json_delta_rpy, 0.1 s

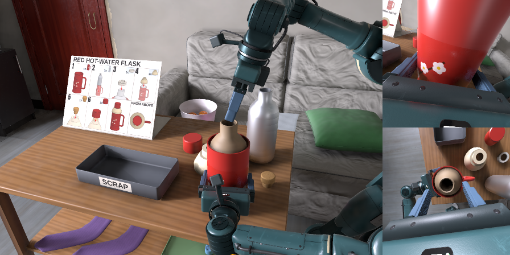R 517 -26 294, 28 -8 -96, -26 -97 0, 70. L 525 -31 90, -18 -98 -6, -98 18 -1, 105. Base. Camera 620 603 596, -1 -88 -48, -100 3 -4

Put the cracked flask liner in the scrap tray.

{"right": {"position": {"x": 1.9, "y": -0.6, "z": -1.0}, "rotation": {"roll": -1.5, "pitch": -5.8, "yaw": 0.1}}, "left": {"grip": 0.87}}
